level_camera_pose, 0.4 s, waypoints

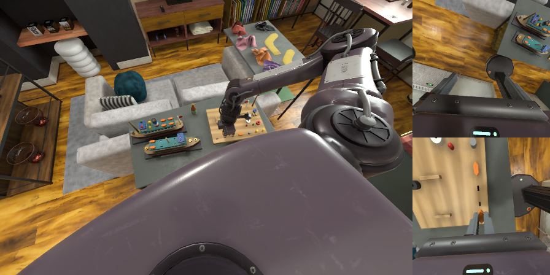R 101 657 339, 0 100 0, 18 0 -98, 11. L -481 246 -10, 0 100 0, 85 0 52, 110. Base. Head -31 65. Camera 745, 0 90 43, 100 0 0
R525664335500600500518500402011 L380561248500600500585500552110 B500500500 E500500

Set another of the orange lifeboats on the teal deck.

R494650327500600499518499402000 L380562247500600500585500552110
